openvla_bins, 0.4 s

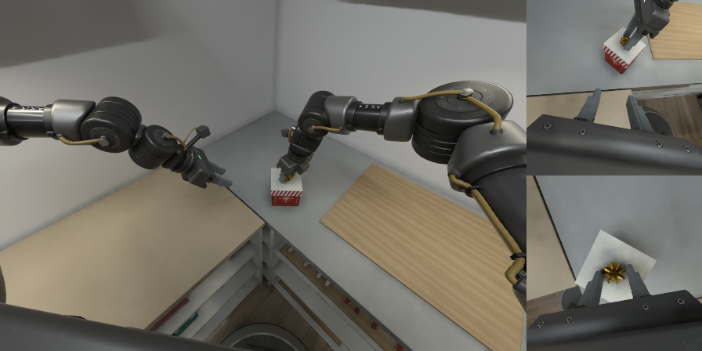R 85 2 705, -17 52 84, 77 -46 44, 41. L -115 5 584, 57 31 76, 47 64 -61, 45. Base. Camera 1426, 0 -69 -73

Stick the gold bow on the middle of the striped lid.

128 129 128 129 128 128 130 129 128 128 128 128 128 105 128 128 128
